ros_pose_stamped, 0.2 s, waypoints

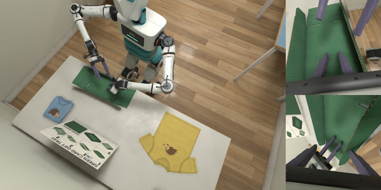R 448 -63 92, 35 74 -57, -76 -13 -63, 115. L 477 3 20, 11 -61 -79, -99 -17 -1, 35. Base. Camera 748 524 1196, -30 -20 -93, -60 80 3
right_pose: {position: {x: 0.4478, y: -0.0629, z: 0.0922}, orientation: {x: -0.748, y: 0.475, z: 0.056, w: 0.460}}
right_gripper: {position: 0.1152}
left_pose: {position: {x: 0.4772, y: 0.0025, z: 0.0197}, orientation: {x: 0.721, y: -0.610, z: 0.253, w: 0.209}}
left_gripper: {position: 0.0348}
base: {forward: 0.0000, left: 0.0000, turn_left: 0.000}

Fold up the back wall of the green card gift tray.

right_pose: {position: {x: 0.4296, y: -0.0680, z: 0.0950}, orientation: {x: -0.748, y: 0.475, z: 0.053, w: 0.461}}
right_gripper: {position: 0.1150}
left_pose: {position: {x: 0.4743, y: 0.0027, z: 0.0137}, orientation: {x: 0.722, y: -0.611, z: 0.246, w: 0.209}}
left_gripper: {position: 0.0354}
